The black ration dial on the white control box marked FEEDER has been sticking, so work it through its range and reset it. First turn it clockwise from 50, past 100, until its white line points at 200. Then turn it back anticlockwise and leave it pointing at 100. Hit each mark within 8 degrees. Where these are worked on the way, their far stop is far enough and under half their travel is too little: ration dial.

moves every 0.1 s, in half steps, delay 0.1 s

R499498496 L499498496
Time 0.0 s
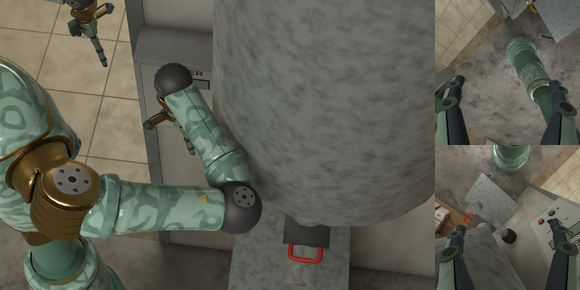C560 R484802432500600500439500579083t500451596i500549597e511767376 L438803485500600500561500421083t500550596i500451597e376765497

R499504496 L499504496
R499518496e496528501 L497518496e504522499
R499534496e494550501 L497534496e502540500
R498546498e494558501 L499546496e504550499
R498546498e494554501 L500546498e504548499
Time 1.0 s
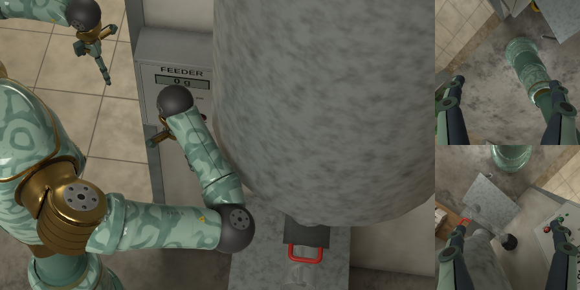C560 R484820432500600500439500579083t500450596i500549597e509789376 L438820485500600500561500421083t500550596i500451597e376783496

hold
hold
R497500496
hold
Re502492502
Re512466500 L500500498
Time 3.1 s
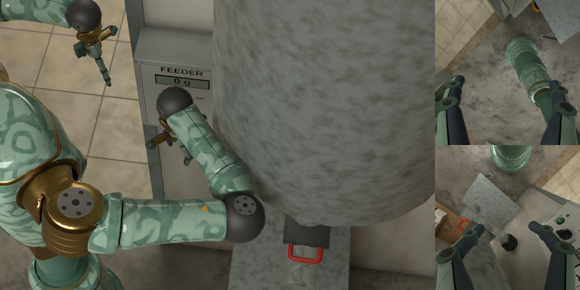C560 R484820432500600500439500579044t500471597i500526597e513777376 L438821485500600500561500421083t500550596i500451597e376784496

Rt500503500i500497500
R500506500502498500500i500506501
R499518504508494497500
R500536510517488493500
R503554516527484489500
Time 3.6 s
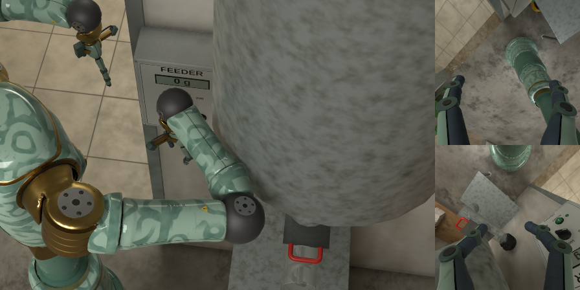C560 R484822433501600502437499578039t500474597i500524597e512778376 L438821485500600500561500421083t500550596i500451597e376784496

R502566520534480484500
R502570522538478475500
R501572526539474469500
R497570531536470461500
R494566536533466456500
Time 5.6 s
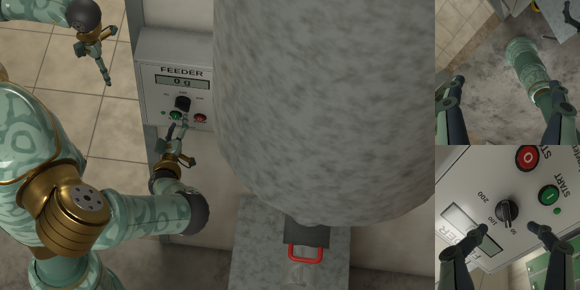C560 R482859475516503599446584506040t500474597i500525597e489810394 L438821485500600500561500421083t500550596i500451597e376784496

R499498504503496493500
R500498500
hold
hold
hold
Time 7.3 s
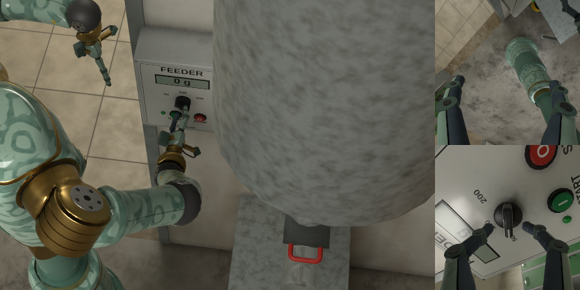C560 R483859482513500599451587506027t500481597i500519597e486810398 L438821485500600500561500421083t500550596i500451597e376784496

R502498510t500506500i500495500
R501498506t500506500i500495500
R501498504t500506500i500494500
Rt500506500i500494500
R500498498t500506500i500494500
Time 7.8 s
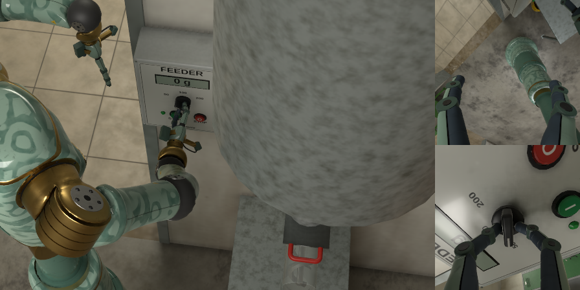C560 R484859485513500599451587506011t500490597i500512597e483810401 L438821485500600500561500421083t500550596i500451597e376784496

Rt500501500i500494500
Rt500507497i500491496
Rt500518489i500477485
Rt500526481i500467472
R499496496501500504500t500528478i500466468
R499498496502500524500
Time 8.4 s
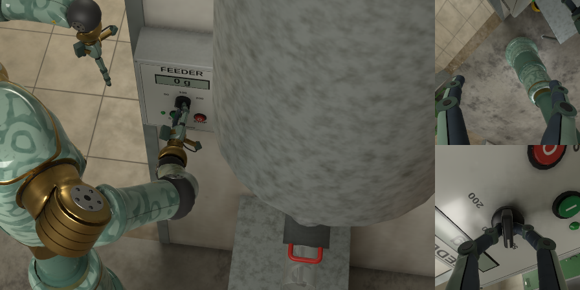C560 R484859485513500599450586507004t500493596i500508596e483810401 L438821485500600500561500421083t500550596i500451597e376784496

R499498496506500548500t500526479i500466468
R497498494509500574500t500526480
R497498496512500591500
R497498496514500603500
R497498494515500607500
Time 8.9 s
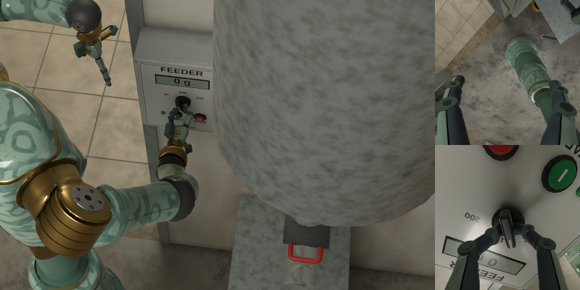C560 R484859485513500599406533512004t500493596i500508596e482811401 L438821485500600500561500421083t500550596i500451597e376784496

R499496496515500609500
R499496496513500609500
R499496496513500609500
R499496496515500607500
R499496496513500595500e497498507
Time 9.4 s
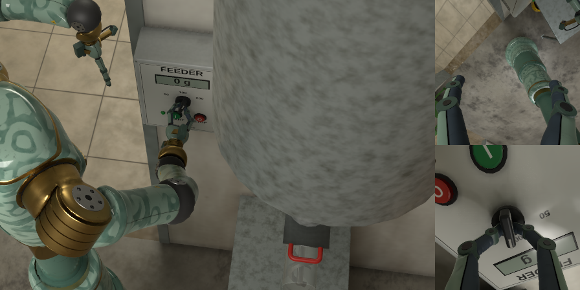C560 R484859485513501599417445511004t500493596i500508596e482812400 L438821485500600500561500421083t500550596i500451597e376784496

R499496496511502583500
R499496496510502565500
R499496496508500547500
R499496496505500526500
hold
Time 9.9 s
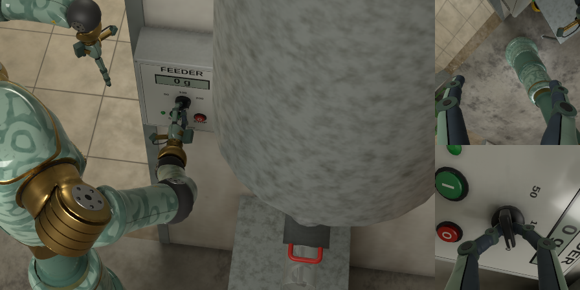C560 R484859485513500599466406505004t500493596i500508596e482812400 L438821485500600500561500421083t500550596i500451597e376784496

hold
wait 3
R499494494
hold
hold
hold
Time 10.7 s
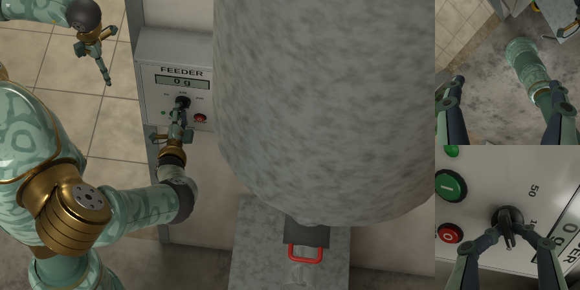C560 R484859485513500599466406505004t500493596i500507596e482812399 L438821485500600500561500421083t500550596i500451597e376784496

R499496496497500470500
R499496496493500438500
R499494494489500417500
R501494496487500403500
R501496496486500397500
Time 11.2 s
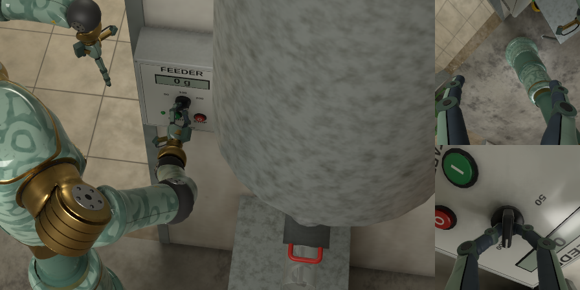C560 R484859485513500599433426509004t500493596i500507596e482812400 L438821485500600500561500421083t500550596i500451597e376784496

R499496494488500399500e502494510
R499496496489500413500
R499496496490500431500
R499494494495500460500
hold
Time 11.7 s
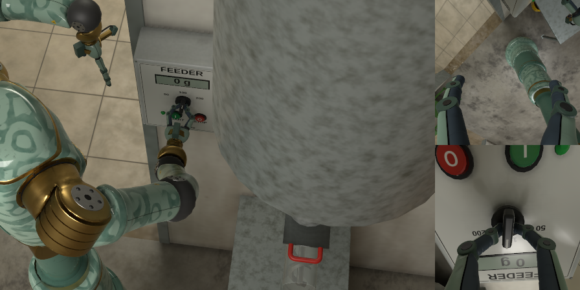C560 R484859485513501599401505513004t500493596i500507596e483811400 L438821485500600500561500421083t500550596i500451597e376784496

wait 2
R499496494t500522486i500472479
R499496492t500508496i500489495
R498496490t500499500i500501500
R498496488t500497500i500503500
R497496480t500495500i500504500
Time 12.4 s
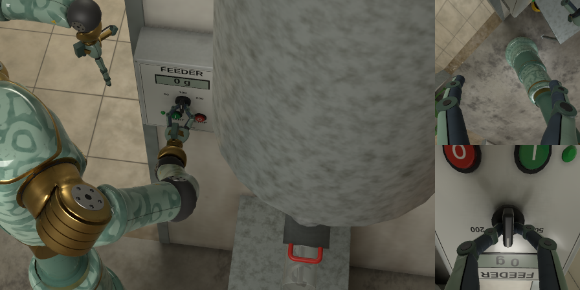C560 R484859485513500599401507513006t500492596i500509597e483811400 L438821485500600500561500421083t500550596i500451597e376784496

R497498472t500483499i500516499
R495498462t500480500i500519500
R493498450t500485500
R491498437
R490500431
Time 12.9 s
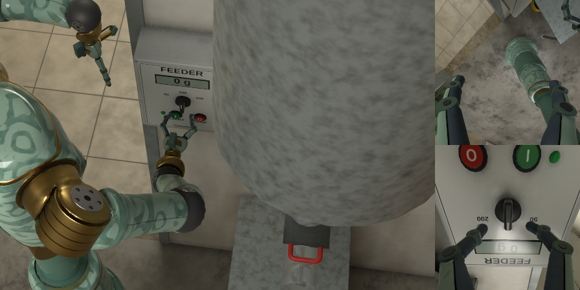C560 R483858475513500599401507513045t500471596i500527597e490810391 L438821485500600500561500421083t500550596i500451597e376784496

R490498433i500501500
R492498443
R495498458
R497498472
R498498486
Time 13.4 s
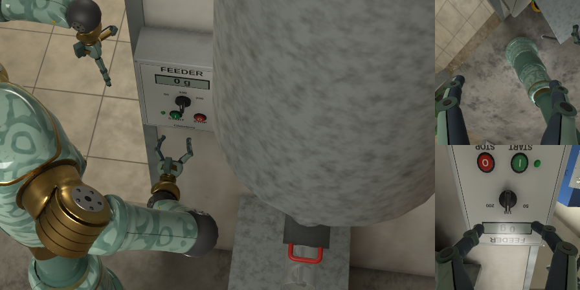C560 R481858461513500599401507513048t500470596i500529597e494810381 L438821485500600500561500421083t500550596i500451597e376784496

hold
hold
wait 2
R499500496
R500502498
R500500498
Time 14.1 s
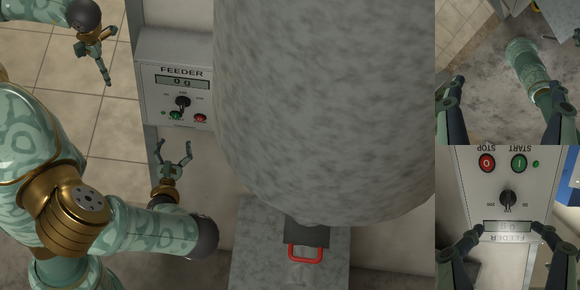C560 R481859460513500599401507513048t500470596i500529597e494810381 L438821485500600500561500421083t500550596i500451597e376784496

hold
hold
hold
hold
hold
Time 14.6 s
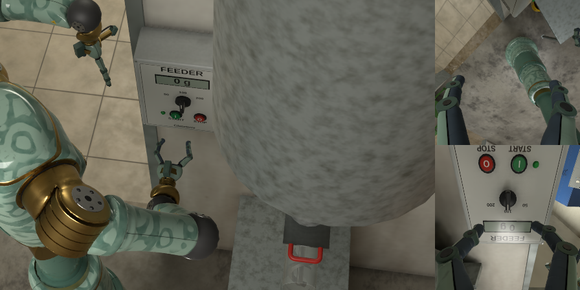C560 R481859460513500599401507513048t500470596i500529597e494810381 L438821485500600500561500421083t500550596i500451597e376784496

hold
hold
hold
hold
hold
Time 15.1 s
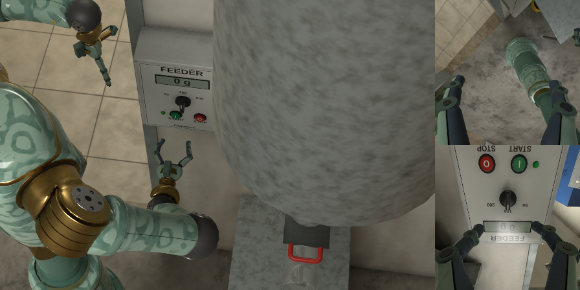C560 R481859460513500599401507513048t500470596i500529597e494810381 L438821485500600500561500421083t500550596i500451597e376784496

done
